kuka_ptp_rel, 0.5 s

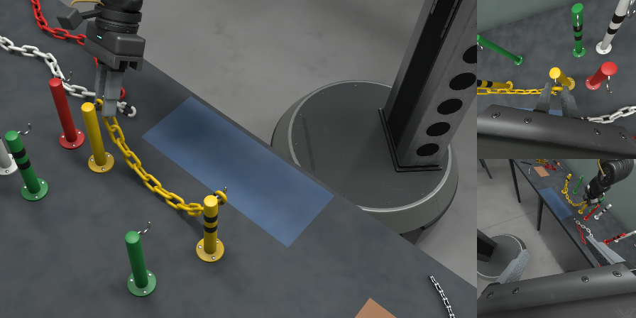R joints 77 43 -60 126 -65 7 -124, 450 -82 1127, 6 73 -68, 87 30 40, 110. L joints 91 17 -129 64 -72 -15 -12, 656 392 909, 22 55 -81, 50 -77 -40, 20. Torso joints 798. Camera 532 1017 1641, -9 -57 -82, -100 8 4

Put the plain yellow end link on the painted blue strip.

L: PTP_REL {A1 1.36, A2 0.19, A3 2.38, A4 -7.07, A5 -2.09, A6 13.47, A7 -11.19}
L: GRIP(15.7)
